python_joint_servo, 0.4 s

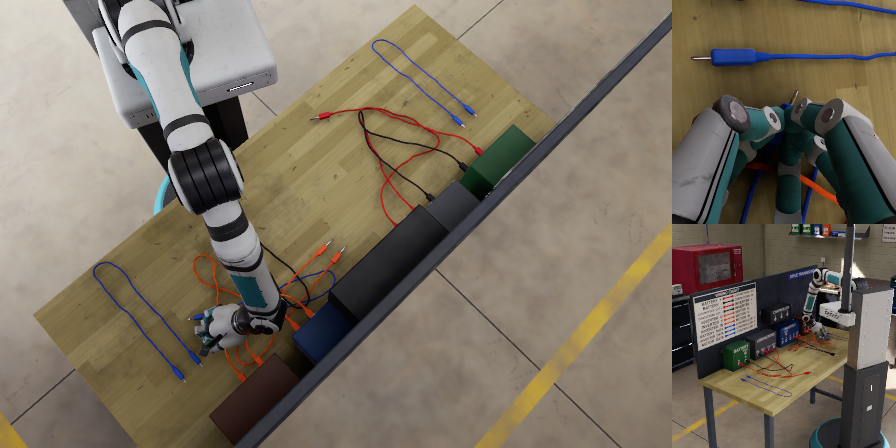R joints -3 79 81 125 -51 83, 550 -136 24, -17 -65 -74, -86 47 -21, 5, tips 0 -9 144, 8 -3 144, 5 7 144, -4 13 146, -11 -7 146. Torso joints 932. Base. Camera 783 58 1351, -27 15 -95, 37 93 4
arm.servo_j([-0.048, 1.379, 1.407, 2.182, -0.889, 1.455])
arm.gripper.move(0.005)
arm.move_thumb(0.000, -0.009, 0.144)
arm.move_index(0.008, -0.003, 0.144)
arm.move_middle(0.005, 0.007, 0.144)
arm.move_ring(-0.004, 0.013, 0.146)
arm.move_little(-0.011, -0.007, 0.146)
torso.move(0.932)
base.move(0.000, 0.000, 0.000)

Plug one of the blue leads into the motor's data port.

arm.servo_j([-0.048, 1.368, 1.416, 2.182, -0.891, 1.454])
arm.gripper.move(0.000)
arm.move_thumb(0.000, -0.005, 0.140)
arm.move_index(-0.001, 0.000, 0.137)
arm.move_middle(0.000, -0.001, 0.137)
arm.move_ring(0.002, -0.001, 0.136)
arm.move_little(0.001, 0.001, 0.136)
